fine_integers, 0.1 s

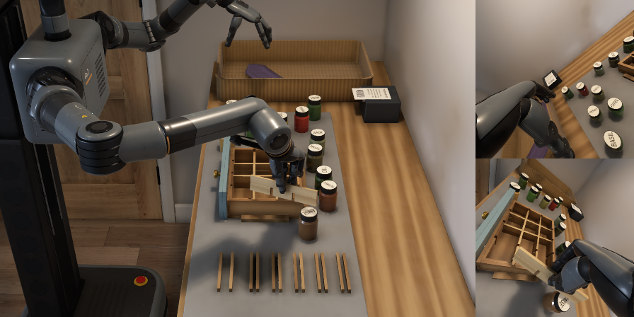R 626 -249 131, 1 -9 -100, 43 90 -7, 0, tips 15 39 123, 24 54 126, 6 55 124, -14 42 56. L 518 315 256, 0 0 -100, -100 0 0, 96, tips 17 13 122, 29 -106 123, 6 -107 125, -18 -107 121. Camera 599 -1515 1034, -5 84 -55, 100 5 -2
62567,-24879,13138,6819,30325,-1251,0,1548,3875,12346,2411,5435,12567,560,5463,12432,-1352,4237,5624,51771,31509,25595,22213,-22212,-2,9600,1685,1264,12196,2906,-10599,12348,560,-10691,12459,-1799,-10702,12099

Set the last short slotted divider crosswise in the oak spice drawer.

61237,-22179,12824,4414,30871,-1617,0,2325,7677,10243,2213,3072,11399,560,3723,11361,-1339,4241,5615,51770,31512,25579,22218,-22204,1,9600,1684,1264,12196,2906,-10599,12349,560,-10691,12459,-1799,-10702,12099
